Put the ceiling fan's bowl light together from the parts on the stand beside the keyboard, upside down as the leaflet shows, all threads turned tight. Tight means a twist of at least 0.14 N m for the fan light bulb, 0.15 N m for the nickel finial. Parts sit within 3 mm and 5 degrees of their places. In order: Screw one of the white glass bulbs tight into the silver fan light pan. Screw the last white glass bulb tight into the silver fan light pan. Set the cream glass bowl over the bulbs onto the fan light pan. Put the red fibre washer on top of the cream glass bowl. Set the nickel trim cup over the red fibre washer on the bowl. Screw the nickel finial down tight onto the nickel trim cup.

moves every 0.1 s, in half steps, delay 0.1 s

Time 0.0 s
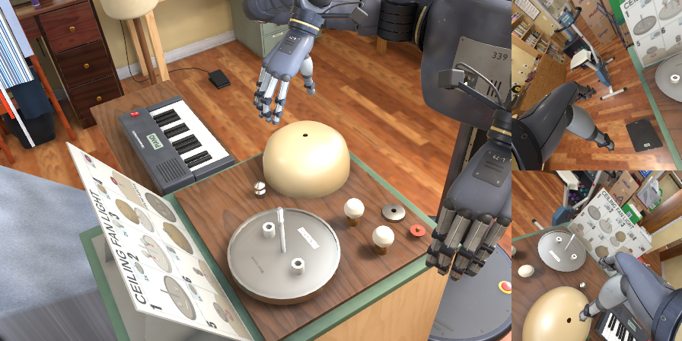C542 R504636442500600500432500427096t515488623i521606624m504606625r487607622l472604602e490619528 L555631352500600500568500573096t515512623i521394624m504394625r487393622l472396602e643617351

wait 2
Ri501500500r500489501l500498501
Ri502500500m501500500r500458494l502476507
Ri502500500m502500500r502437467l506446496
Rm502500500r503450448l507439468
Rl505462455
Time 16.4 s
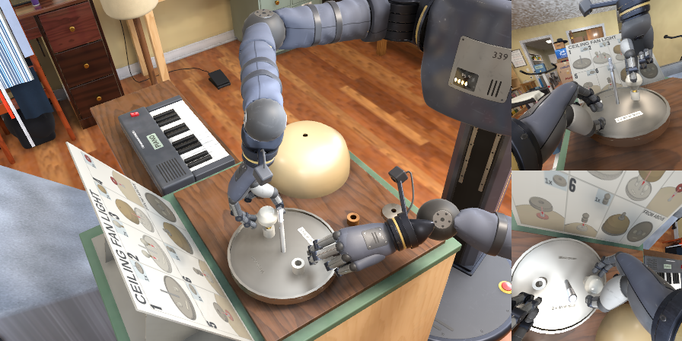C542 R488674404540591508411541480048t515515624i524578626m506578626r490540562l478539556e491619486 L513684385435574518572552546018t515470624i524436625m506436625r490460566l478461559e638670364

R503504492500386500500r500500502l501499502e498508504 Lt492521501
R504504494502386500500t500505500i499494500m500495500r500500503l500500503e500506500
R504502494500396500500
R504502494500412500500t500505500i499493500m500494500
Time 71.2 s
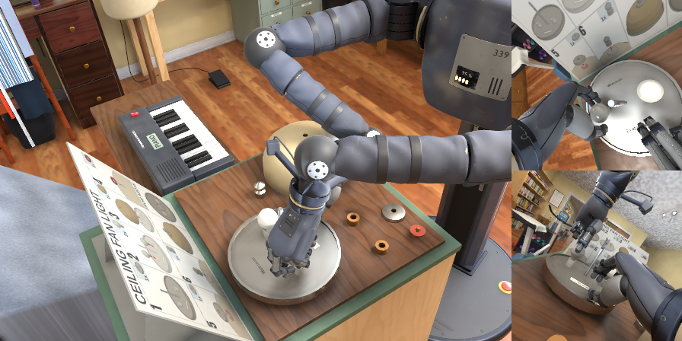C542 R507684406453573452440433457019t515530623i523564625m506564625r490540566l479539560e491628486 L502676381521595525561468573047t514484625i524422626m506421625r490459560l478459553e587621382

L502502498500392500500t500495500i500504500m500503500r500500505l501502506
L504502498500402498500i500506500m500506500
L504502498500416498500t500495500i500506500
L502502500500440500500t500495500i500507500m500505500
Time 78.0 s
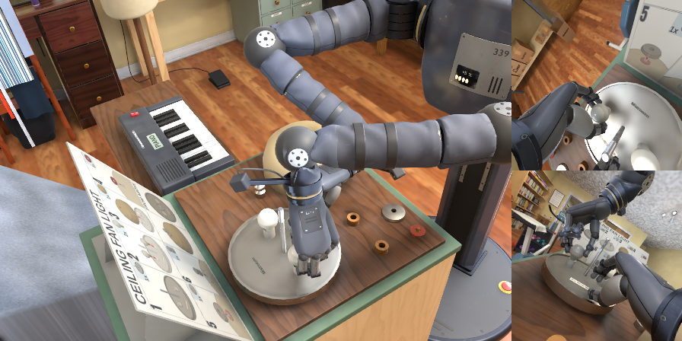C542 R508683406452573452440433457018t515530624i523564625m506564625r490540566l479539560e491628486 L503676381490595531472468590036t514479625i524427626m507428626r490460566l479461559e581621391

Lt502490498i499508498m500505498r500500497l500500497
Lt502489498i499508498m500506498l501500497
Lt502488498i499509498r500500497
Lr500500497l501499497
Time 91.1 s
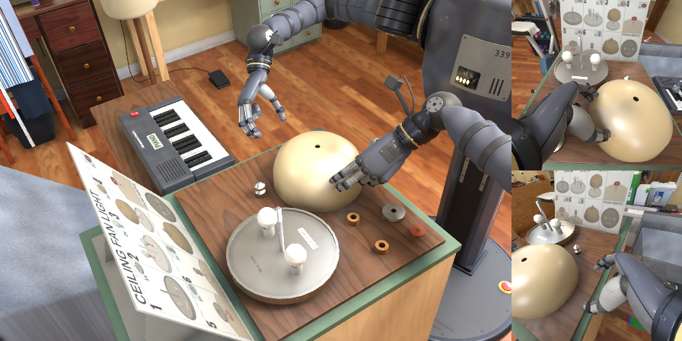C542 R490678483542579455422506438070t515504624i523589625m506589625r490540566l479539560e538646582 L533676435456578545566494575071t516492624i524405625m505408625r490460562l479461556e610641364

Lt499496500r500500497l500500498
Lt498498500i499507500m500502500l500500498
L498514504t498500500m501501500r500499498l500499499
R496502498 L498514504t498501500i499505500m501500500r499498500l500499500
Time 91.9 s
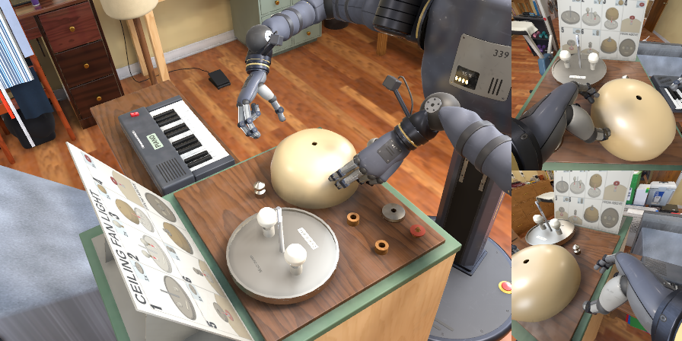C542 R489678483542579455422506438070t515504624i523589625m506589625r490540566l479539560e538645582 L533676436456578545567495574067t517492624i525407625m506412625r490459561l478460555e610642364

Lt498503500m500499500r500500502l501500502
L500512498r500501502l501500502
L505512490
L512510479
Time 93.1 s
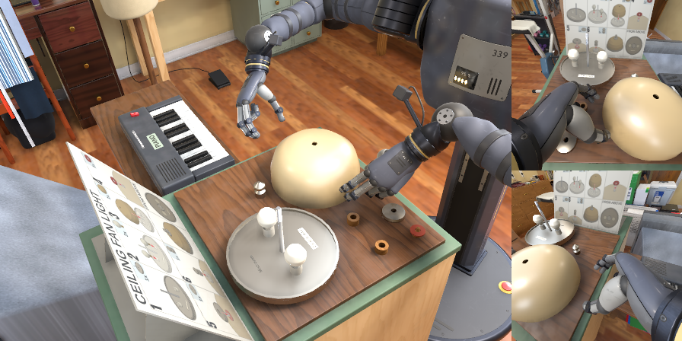C542 R489678483542579455422506438070t515504624i523589625m506589625r490540566l479539560e538645582 L537678429458579545567494574069t515495624i524411625m506411625r490460566l479461560e619641359

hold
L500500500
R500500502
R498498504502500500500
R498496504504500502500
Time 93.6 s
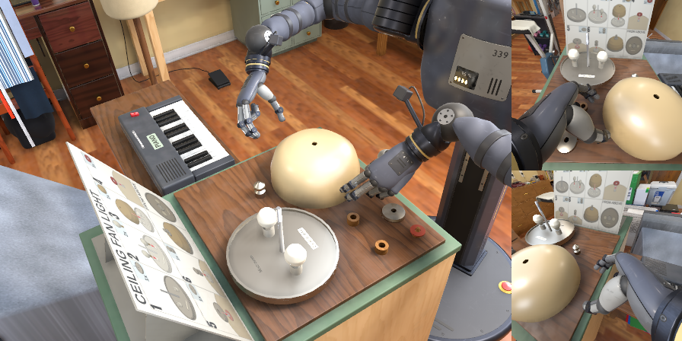C542 R489678483542579455422506438070t515504624i523589625m506589625r490540566l479539560e538645582 L537678429458579545567494574069t515495624i524411625m506411625r490460566l479461560e619641359

R496494504506498504500e492480501
R496490506506498504500
R494490506508498505500e494480504
R494488506508498507500e490470501
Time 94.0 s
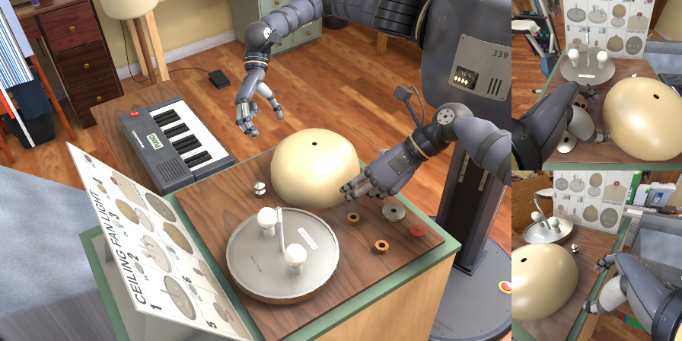C542 R488676484540582458422506437070t515504624i523589625m506589625r490540566l479539560e537642582 L537678429458579545567494574069t515495624i524411625m506411625r490460566l479461560e619641359

R494484504510496507500e488470501
R494482504512496507500e486470499
R492482499512496507500e482466497
R492482495511494509500e478460494
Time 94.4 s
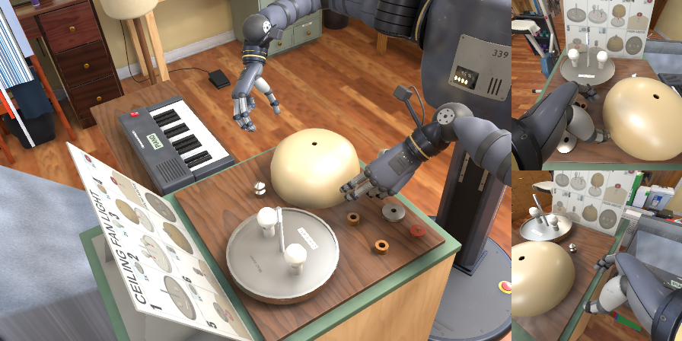C542 R487674485537586465423507436070t515504624i523589625m506589625r490540566l479539560e535636582 L537678429458579545567494574069t515495624i524411625m506411625r490460566l479461560e619641359

R494480494511492509500e477458492
R497478488511490509500e475462490 L500500500
R499478482511490509500e473464488
R502480476511488509500e467470481
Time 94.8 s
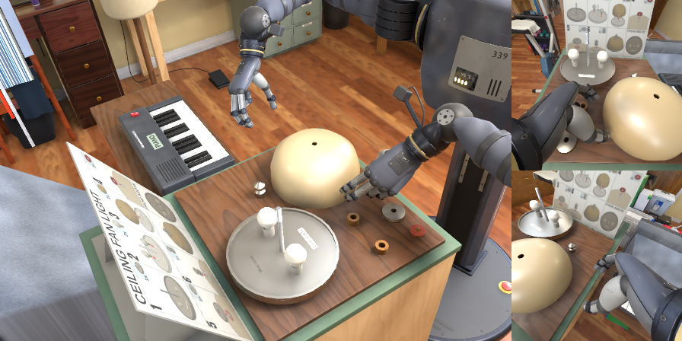C542 R485669484533591476427508432070t515504624i523589625m506589625r490540566l479539560e528626580 L537678429458579545567493574069t515495624i524411625m506411625r490460566l479461560e619641359

R504482472511486509500e468470478 Le502498498
R507482466509486509500e468472478
R511486461508486507500e466476473
R515486457506484506500e462484467
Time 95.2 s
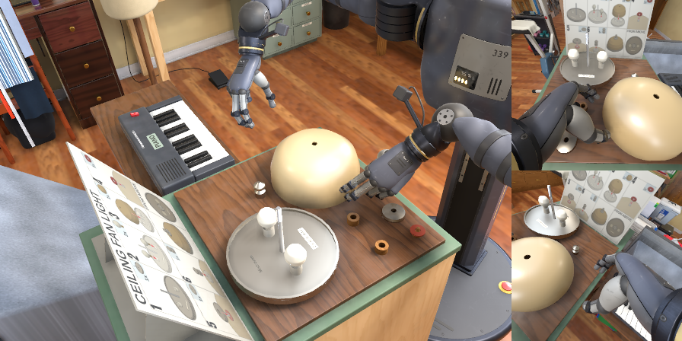C542 R486665477529595486434509425070t515504624i523589625m506589625r490540566l479539560e520620575 L537678429458579545567494574069t515495624i524411625m506411625r490460566l479461560e619641359

R520490453504484504500e463490465
R524492452502484502500e463496463
R528496450502484500500e465504465
R530496450500484500500e466512465
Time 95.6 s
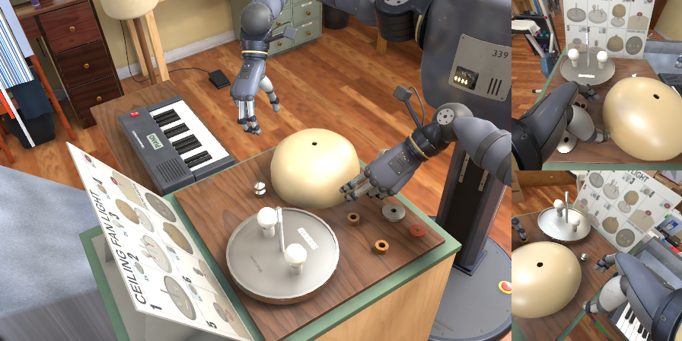C542 R490663469528596492442510419070t515504624i523589625m506589625r490540566l479539560e514619569 L537678429458579545567494574069t515495624i524411625m506411625r490460566l479461560e619641359

R532498452496484498500e470520468
R533498456494486496500
R533500458492488493500
R531500462492492493500e484526475
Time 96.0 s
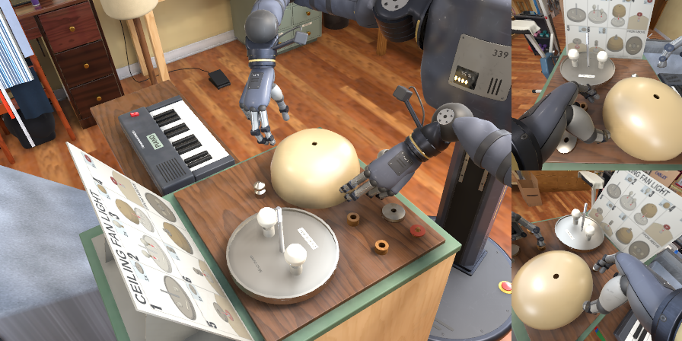C542 R496663458530595494452509413070t515504624i523589625m506589625r490540566l479539560e507623562 L537678429458579545567494574069t515495624i524411625m506411625r490460566l479461560e619641359

R530500468490494493500e486546479 Le502502500
R526498474489496491500e493558483
R526502478487498487500e499564490
R521502484485502485500e505568490
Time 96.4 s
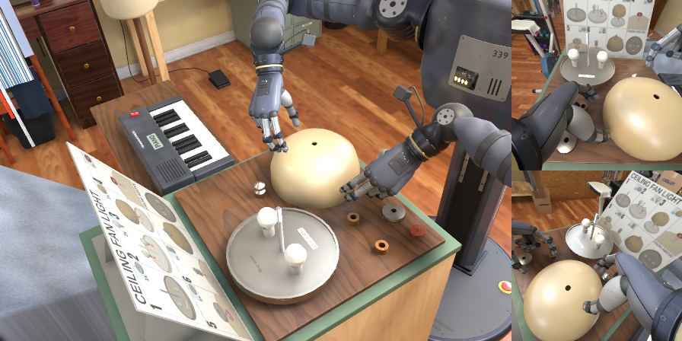C542 R503662451535593489457506410070t515504624i523589625m506589625r490540566l479539560e504633557 L537678429458579545567494574069t515495624i524411625m506411625r490460566l479461560e619641359

R513502493489504487500e510560499
R506500500491506489500e516554505
R502502506491508489500e521552510
R495504512491512489500e525548510
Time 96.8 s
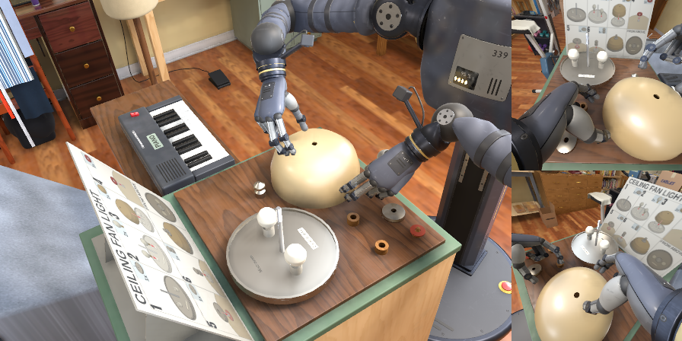C542 R506663449544588479454502411070t515504624i523589625m506589625r490540566l479539560e507646557 L537678429458579545567494574069t515495624i524411625m506411625r490460566l479461560e619641359

R491504517493514489500
R488506523495514490500
R486506527495514492500e535534521
R484508529496516494500e534526523
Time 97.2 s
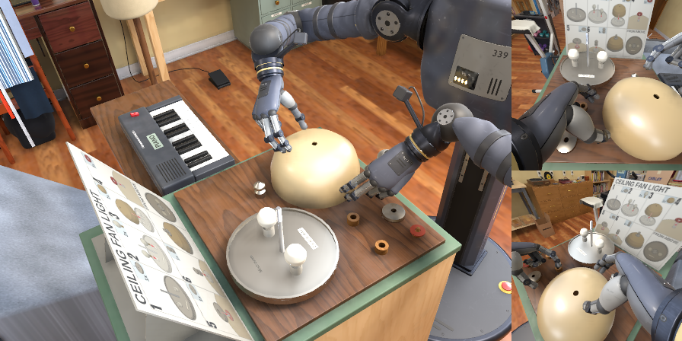C542 R504664453548582470445501416070t515504624i523589625m506589625r490540566l479539560e514655561 L537678429458579545567493574069t515495624i524411625m506411625r490460566l479461560e619641359

R481508533498516494500e534522523
R481508537498516494500e536520523
R483508537498516494500e536514525
R483508537500516496500e534510523
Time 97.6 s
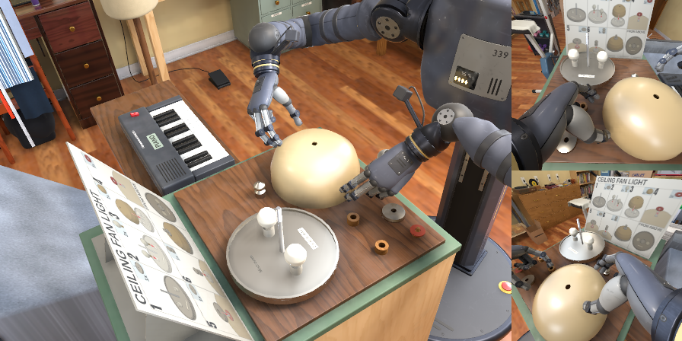C542 R500665460547579462435502424070t515504624i523589625m506589625r490540566l479539560e522659566 L537678429458579545567493574069t515495624i524411625m506411625r490460566l479461560e619641359

R485508537502516496500e533506520
R487508535502514496500e531504520
R487506533502512498500e527502518
R488506529502510498500e523500516
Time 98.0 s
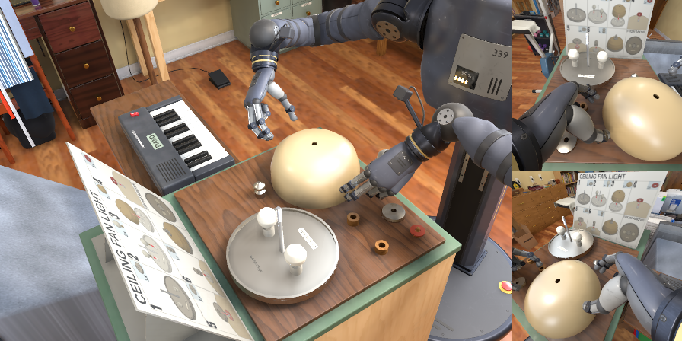C542 R496667468545578457427504432070t515504624i523589625m506589625r490540566l479539560e529661571 L537678429458579545567494574069t515495624i524411625m506411625r490460566l479461560e619641359

R490504525502508498500e519498513
R494504522502508500500e517498511
R495502516502506500500
R497502510502504500500
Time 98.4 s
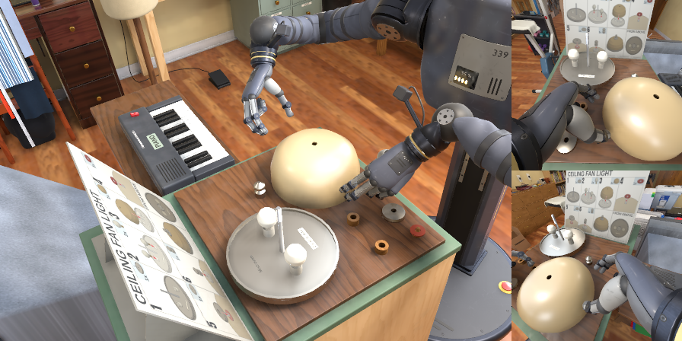C542 R494668473542579455423506437070t515504624i523589625m506589625r490540566l479539560e533661573 L537678429458579545567493574069t515495624i524411625m506411625r490460566l479461560e619641359

R498500506
hold
hold
hold
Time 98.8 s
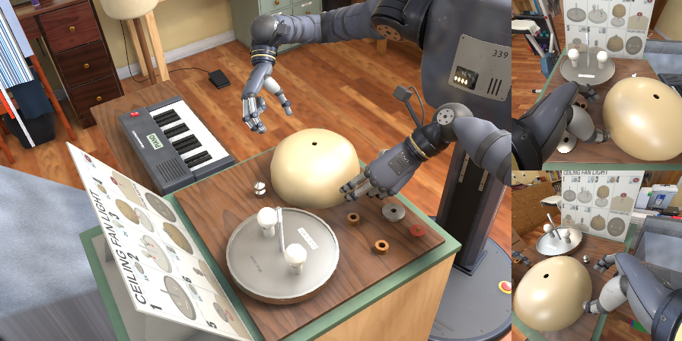C542 R494668475542579455422506438070t515504624i523589625m506589625r490540566l479539560e533661573 L537678429458579545567494574069t515495624i524411625m506411625r490460566l479461560e619641359

hold
hold
R502500500
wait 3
R502510500
R502522500
R502534502
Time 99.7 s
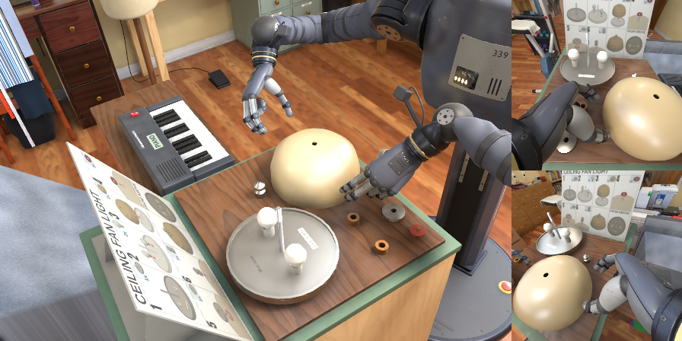C542 R494670475542579455422506438070t515504624i523589625m506589625r490540566l479539560e535662573 L537678429458579545567494574069t515495624i524411625m506411625r490460566l479461560e619641359

R502542502
R500536500
R500522500
R500510500
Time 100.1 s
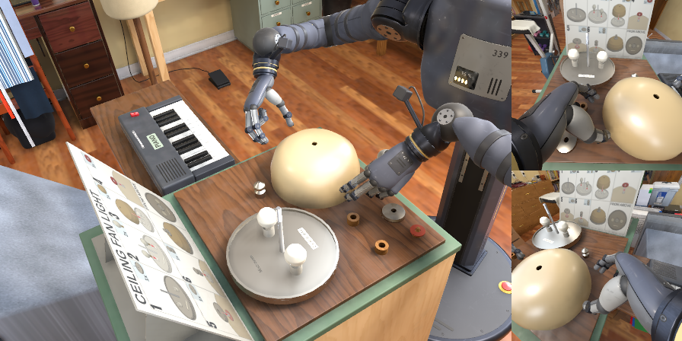C542 R494677475542579455422506438070t515504624i523589625m506589625r490540566l479539560e538664573 L537678429458579545567494574069t515495624i524411625m506411625r490460566l479461560e619641359

hold
hold
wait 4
L502500500
L504498500
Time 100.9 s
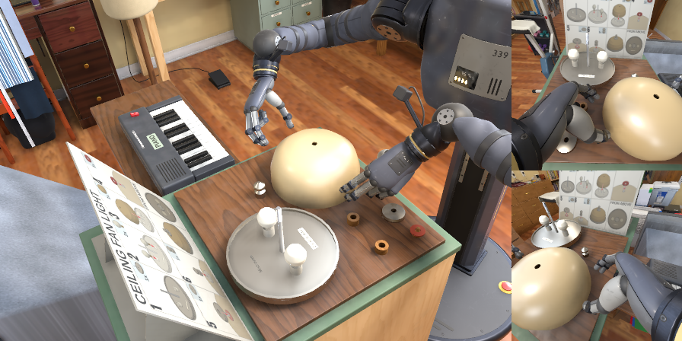C542 R494678475542579455422506438070t515504624i523589625m506589625r490540566l479539560e538664573 L537678429458579545567494574069t515495624i524411625m506411625r490460566l479461560e619641359

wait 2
L500500500
R500502500 L500502500
R502508498 L498510502
R504518496e506498504 L498518504
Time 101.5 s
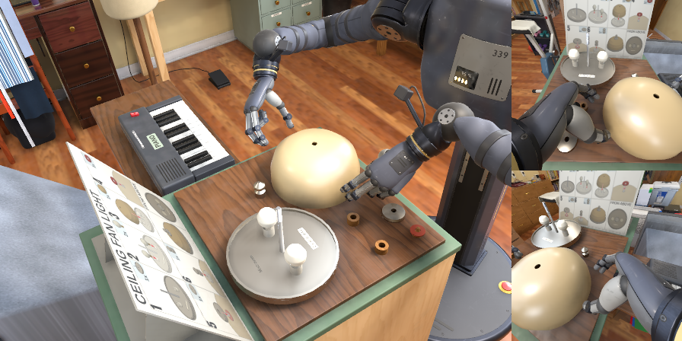C542 R494678475542579455422506438070t515504624i523589625m506589625r490540566l479539560e538664573 L537678429458579545567494574069t515495624i524411625m506411625r490460566l479461560e619641359

R506532494 L496532506
R508542495 L494542506
R507540492 L493540508
R507530492 L493530508e491514509
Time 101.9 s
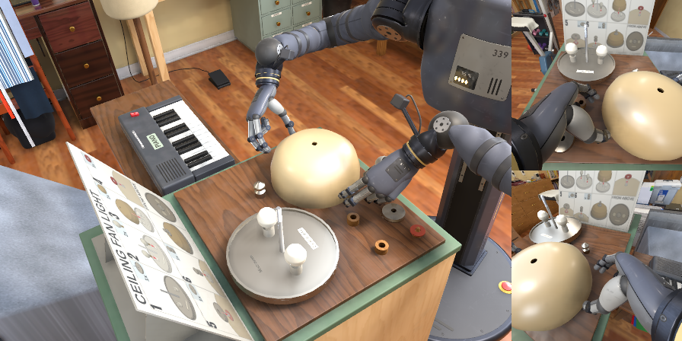C542 R496685474542579455422506438070t515504624i523589625m506589625r490540566l479539560e540666574 L536685430458579545568493573069t515495624i524411625m506411625r490460566l479461560e619647361

R509518491 L491518509
R511510491 L489508511
R511504489 L491504511
R511500489 L491500511
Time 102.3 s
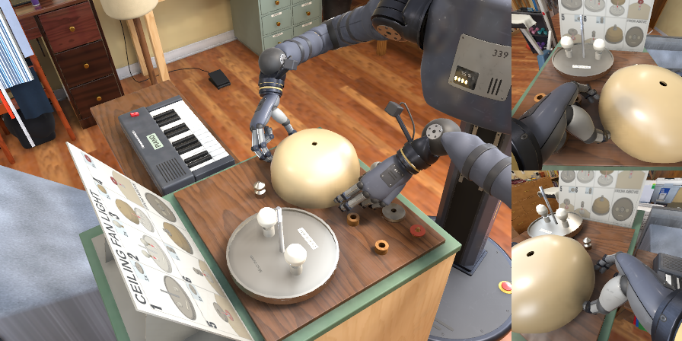C542 R497689472542579455422506438070t515504624i523589625m506589625r490540566l479539560e541666573 L534689432458579545567494574069t515495624i524411625m506411625r490460566l479461560e616648362

R513498487i501500500 L489500511
R515500485t502501500 L489500515
R517502485 L489502515t505500501
R517502487t506501501i505497501 L489502515t507499501
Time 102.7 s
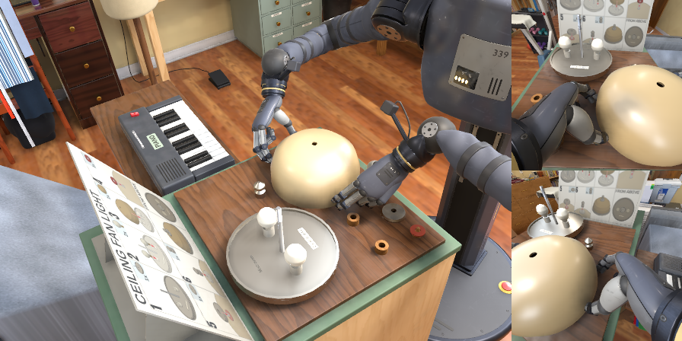C542 R498689470541579455421506439072t510503624i520591625m506589625r490540566l479539560e540666573 L533689433458579544567494574071t510496624i521409625m506411625r490460566l479461560e614649363

R515502487t508501501 Lt510499501
Rt509501501i506495501 Lt512498501i503503501
Rt511502501i507494501 Lt513497501i504504501
R515504487t512502501 Lt515497501
Rt513502502i508493501 Lt516496501i504505501
Rt514503502 Lt517496501i504506501
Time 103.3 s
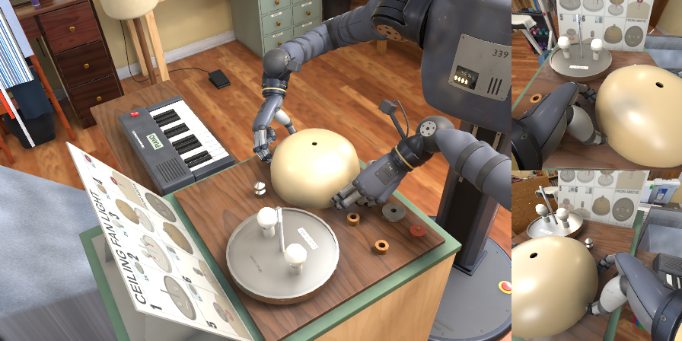C542 R498689470541580455421506439073t510503624i520592625m506589625r490540566l479539560e540666573 L533689433458580544567494574073t508498624i521408625m506411625r490460566l479461560e614649363

Rt514503501i506492501 Lt518495501i505506501
Rt508502501i504497501m500499500 Lt519495501i505507501
R519500485t505507501i503496501m500497500r500500498l500500499 L491498515t520494501
R519492485t505512501i503493501m500494500r500500497l501500497 L489490517t520493501i506508501
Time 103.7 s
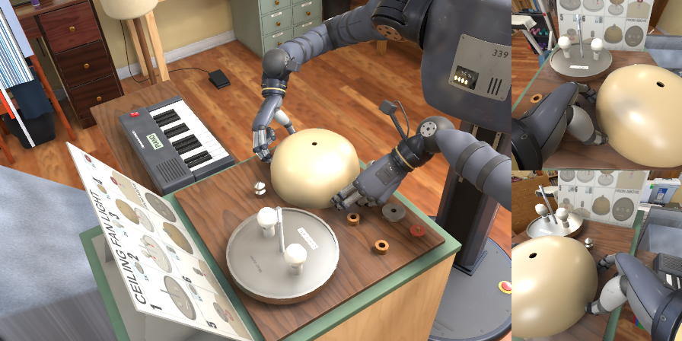C542 R498689470541580455421506439073t510503624i520592625m506589625r490540566l479539560e540666573 L533689433459580544567494574073t510498624i522408625m506411625r490460566l479461560e614649363

R517480485t506513501 L487476519t521493500i505508500
R517460485i504490501r500500497l501501497 L487456519t521492500i506509500e478476504
R517440483496496498500r500500497 L487436515t521492500e478462502
R516422475t511507501m501499500r500500497l500500498 L487418509t521492500e482452499
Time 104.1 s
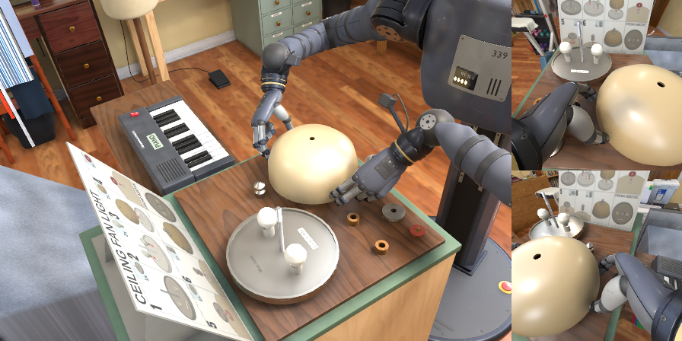C542 R498681469541580455421507440067t503508624i518596625m505585625r490540562l479540556e536664573 L532682433458580543566494575073t512498624i523408625m506411625r490460566l479461560e612644363

R515410467t512505501i506489501m501500500r500500497l500500498 L484406501t522491500i505510501e488444493
R511404459t512503501i506490501m501501500l500500498 L481402489i505511501e497444492
R506406448t512502501m501501500r500501498l500501498 L475402480t522490500i505512501e503440490
R503410438t512501501i506490501m501502500 L472406470t523490500
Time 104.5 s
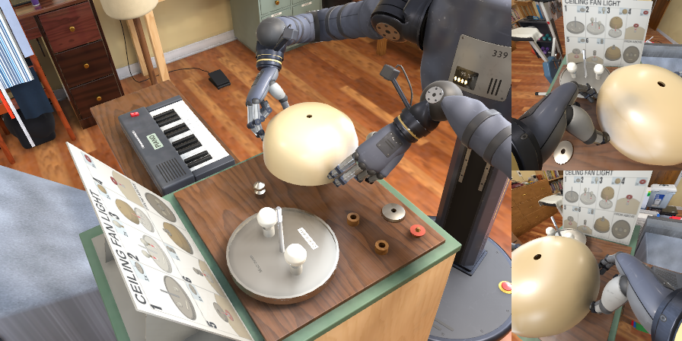C542 R496661463541580455421507440068t503509623i518597624m505586625r490541559l479540553e522654569 L530662427458580543566494575073t513498624i524408625m506411625r490460566l479461560e614631360

R501416430t512499501i506491501r499501500l500500501 L471412462t523489499i504513501
R498426420r499500502 L465422453t523488499
R495436411496496500500t513498502m501501500r500500503l500499503 L462434445
R491450405i507491502r500500503 L461446437t523487499i504514500e514478495
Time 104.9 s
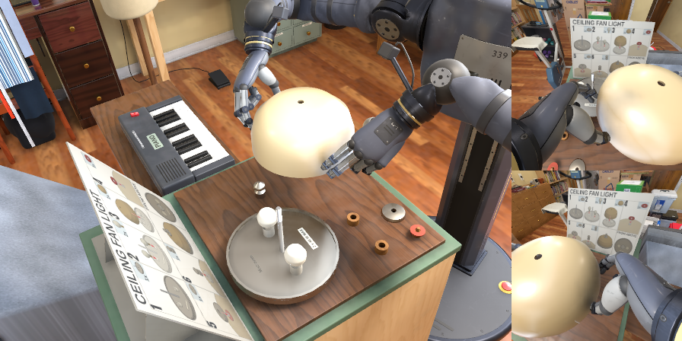C542 R491646449541580456421507439069t502508622i517597624m505588625r490541560l478540555e507626562 L525646413458580543566494575073t513498624i524408625m506411625r490460566l479461560e619623357

R489462401t513498502m501501500r500500503l501499502e465348429 L459460433t524487499e514484497
R488480395l501500502 L455478428t524486499i504515500e508498497
R488498391t513498502r500500502 L455498426e504508498
R490520393i507491502 L457522431504502502500t523484499
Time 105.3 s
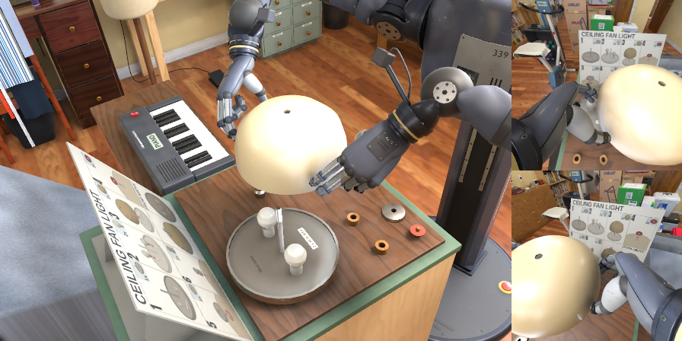C542 R485641432541580456421508439070t502508623i517597624m505588625r490541563l479539557e502603550 L518641396459580543566494574074t514499624i524409625m506411625r490460566l479461560e623621355

R492540399l500500501 L458540439
R496560413r500499501 L463560455t523483499i503515501
R503572430 L468574470t522482499
R508574448t513499501 L473578490i503516501
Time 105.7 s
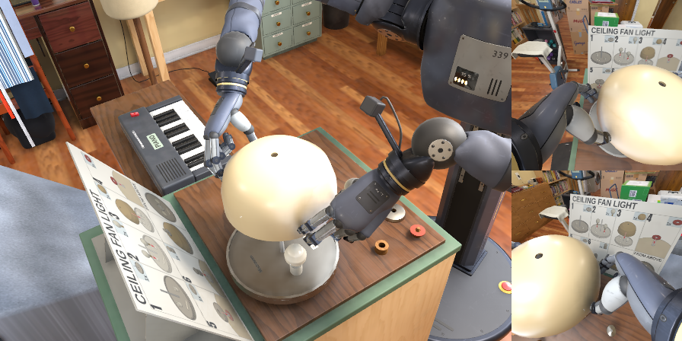C542 R478655414542580456421508439070t502508623i517598624m505588625r490540565l479539558e495595526 L512655377459580544566493575073t515499624i524409625m506411625r490460566l479461560e626630354

R513568463m501500500r500500499l500500499 L478572504t522481499i503516500e489536507
R518558473i507490501 L483560515i502517500e489528507
R520546477t513499502r500501498 L487548519t521480499
R521530482 L486532523
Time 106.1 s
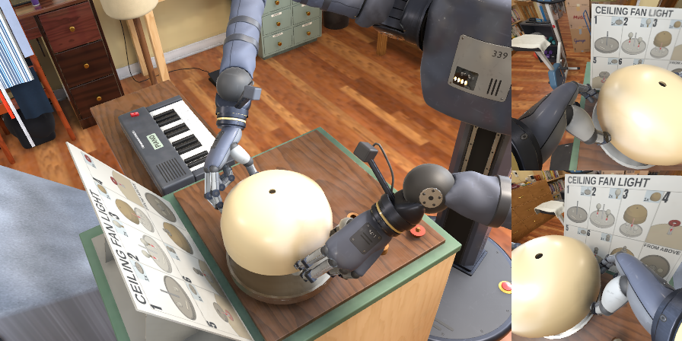C542 R477669411542579456421508439070t502508622i517598624m505588625r490540564l478539557e493597519 L511669374459580544566494575073t515498624i525409626m506411625r490460566l479461560e626636355

R521518484t513498502 L486520525t521479498i502517499
R521506484i507491502r500500501 L486508527
Rl501500501 Lt520479498
Rm501501500 Lt520479498i502517499
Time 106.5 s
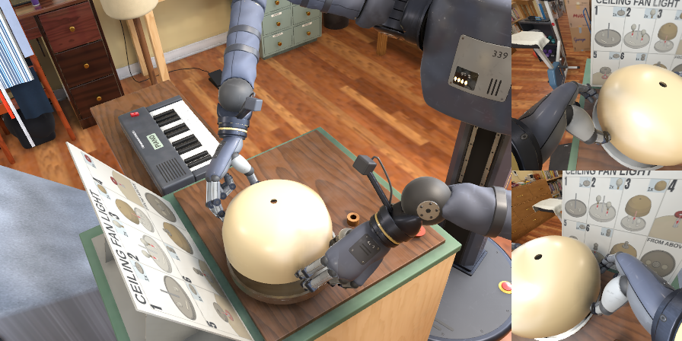C542 R477672411541580456421507440071t502508623i517598624m505589625r490541564l479539558e492598518 L511673374459580544566494575072t515497624i525410625m506411625r490460566l479461560e627638355

hold
Rr500500501 Lt520478499i501518500
hold
Lt519478498
Lt519478498
L488492525t519477498
R525496484498496500500 L488494525i501519500
R527498482 L490498523504502504500
R530500480500494500500t513497502 L492502523506502504500
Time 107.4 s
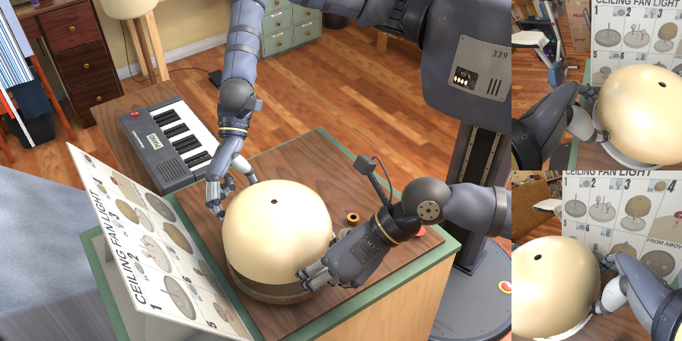C542 R477673411541580456420507440071t502508623i518598624m506589625r490541565l479539558e493596516 L511673374459580544566493575070t514496624i524410625m506411625r490460566l479461560e627638355

R530502480500494500500l500500501 L494504522508502505500i501519499
R527506482 L492504523
R525506482 L490506523
R523504484t513498502 L488506525504502504500
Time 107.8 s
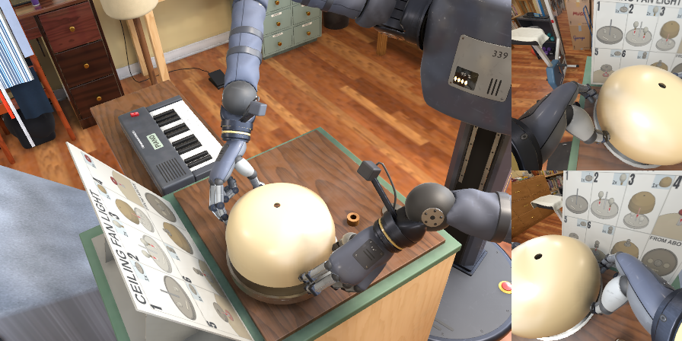C542 R479675410541581458421508440071t502508623i518598624m506589625r490541565l479539559e493595514 L512675374458579545566492574070t514496624i523410625m506411625r490460566l479461560e629640355

R521500484t513499502i506490502m501499501r500500499l500500499 L486506525i502519499
Rt513500502l500500498 L486504525t519478498
R521494484t513502502i506489502m501498500r500500498
Rt513505501i506488501m501497499r500500497l500500498
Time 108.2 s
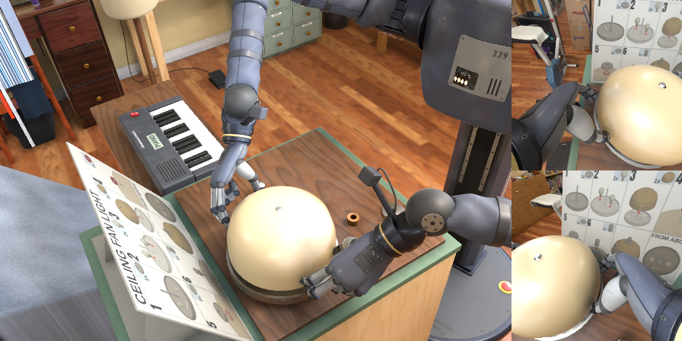C542 R479676410541581458421508440070t502508623i518598624m506588626r490541564l479539558e493595513 L512678374458579546566492574070t514496624i523411625m506411625r490460566l479461560e629641355

Ri506487501l501500498
Rr500500497l501501498 L486494525
Rt513502502i505489502m501499500r500500497l501501498
Rt513501502r500501498l500501498
Rt513500502i505490502m501500500l500500499
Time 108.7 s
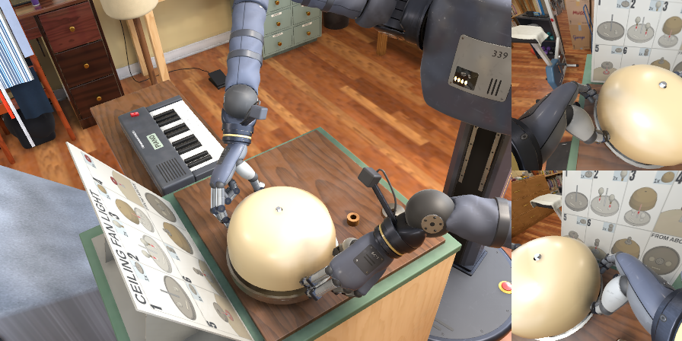C542 R479676410540581457421508440070t502508623i518598624m506588625r490541560l479540554e493595513 L512678373458579546566492574070t514496624i523411625m506411625r490460566l479461560e629641355

Rt513499502r500500501l500500501 Lt519479499
Rt513498502r500500502l500499502
Ri506491502m501501501r500499503l500499502
R521496484r500500503l500499502 L488496525
R521502484l500500502 L488500525i502518500
R521508484t513499502i506490502m500499500 L486508525
